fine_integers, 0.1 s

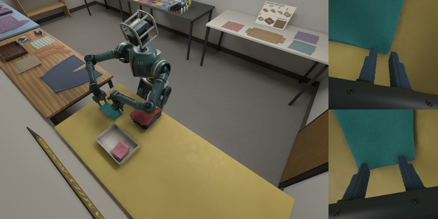R 458 -154 41, 0 0 -100, 100 3 0, 48. L 410 43 39, 1 0 -100, -100 -3 -1, 20. Base. Camera 790 895 1125, -46 -41 -78, -65 76 -2
45787,-15409,4081,-21882,-22523,-84,4762,41029,4274,3898,-22490,21866,-149,2021,0,0,0

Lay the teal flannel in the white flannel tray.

46075,-15133,5681,-20675,-23432,-278,5062,41017,3936,5598,-23603,20839,-381,3030,-29,0,1
